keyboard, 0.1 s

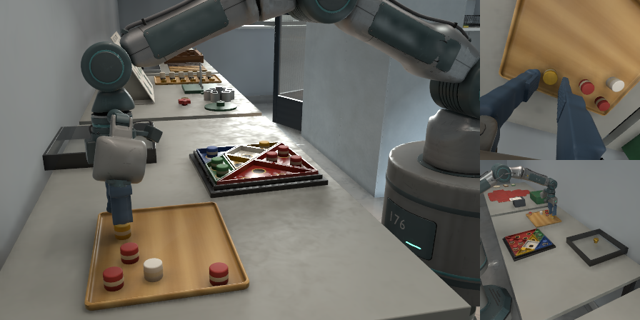R -200 341 686, 3 100 -8, 41 -9 -91, 35. Base. Camera 394, 0 33 94, 100 0 0

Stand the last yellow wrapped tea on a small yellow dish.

> f6
